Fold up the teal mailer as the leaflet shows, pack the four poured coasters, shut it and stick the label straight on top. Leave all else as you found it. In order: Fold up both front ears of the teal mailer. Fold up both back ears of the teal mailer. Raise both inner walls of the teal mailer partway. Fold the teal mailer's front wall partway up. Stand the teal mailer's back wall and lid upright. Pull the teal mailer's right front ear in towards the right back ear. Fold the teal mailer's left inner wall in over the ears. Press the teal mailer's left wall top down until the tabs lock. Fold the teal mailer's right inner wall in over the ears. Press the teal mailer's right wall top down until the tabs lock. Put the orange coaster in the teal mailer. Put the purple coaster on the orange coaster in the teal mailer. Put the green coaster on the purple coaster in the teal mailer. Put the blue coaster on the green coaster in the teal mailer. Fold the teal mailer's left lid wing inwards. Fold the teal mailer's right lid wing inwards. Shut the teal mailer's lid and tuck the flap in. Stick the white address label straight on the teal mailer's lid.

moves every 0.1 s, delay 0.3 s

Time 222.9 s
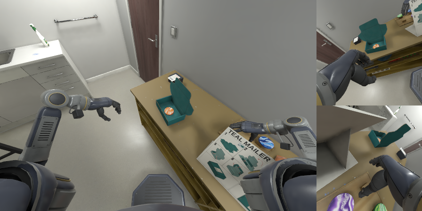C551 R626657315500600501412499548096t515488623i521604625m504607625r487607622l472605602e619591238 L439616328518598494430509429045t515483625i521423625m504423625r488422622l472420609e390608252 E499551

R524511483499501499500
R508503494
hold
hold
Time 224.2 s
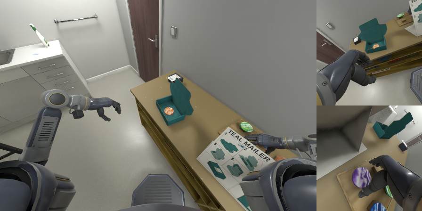C551 R647667302500600500414500551096t515488623i521604625m504607625r487607622l472605602e619591243 L439616328518598494430509429045t515483625i521423625m504423625r488422622l472420609e390608252 E499551

R499516499
R500512499
R499506499
hold
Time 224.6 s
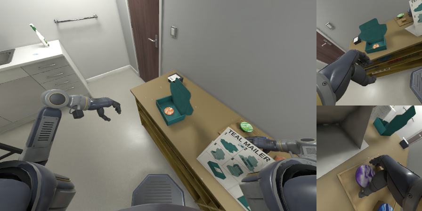C551 R646676301500600500416499554096t515488623i521604625m504607625r487607622l472605602e617595247 L439616328518598494430509429045t515483625i521423625m504423625r488422622l472420609e390608251 E499551

hold
R500499499t500509502i500496501m500496500r500496500l500497502
Ri500495501m500495500r500495500
Rt500509501l500497502
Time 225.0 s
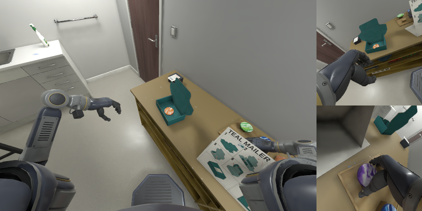C551 R646679302500600500416500554096t515488623i521604625m504607625r487607622l472605602e616596249 L439616328518598494430509429045t515483625i521423625m504423625r488422622l472420609e390608251 E499551

Rt500505500i500501499m500495500r500496500l500496502
Rt500503500m500495500r500496500
Rt500499500i500508498m500495500r500496500l500497502
Rm500495500r500496500
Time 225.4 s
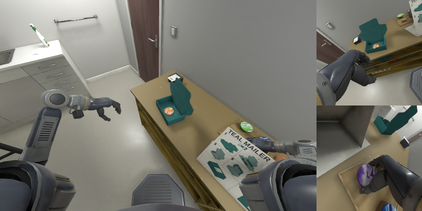C551 R646679302500600500416500554087t515497625i521595627m504602625r487602622l472601604e616596249 L439616328518598494430509429045t515483625i521423625m504423625r488422622l472420609e390608251 E499551

Rm500495500r500496500l500498501
Rm500495500r500496500l500495502
Rm500495500r500496500l500495502
Ri500501500m500495500r500496500l500495502
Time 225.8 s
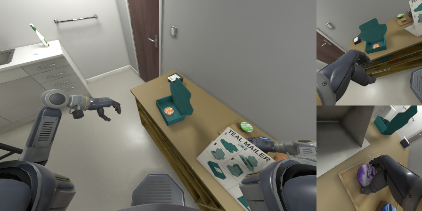C551 R646679302500600500416500554087t515496624i521602625m504596625r487597622l472597606e616596249 L439616328518598494430509429045t515483625i521423625m504423625r488423622l472420609e390608251 E499551

Rm500495500r500496500l500494501
Rt500503500i500499500m500499500r500500499l500503499
Rt500511501i500496501m500499500r500501500l500505498
Rt500518502i500493502m500498500
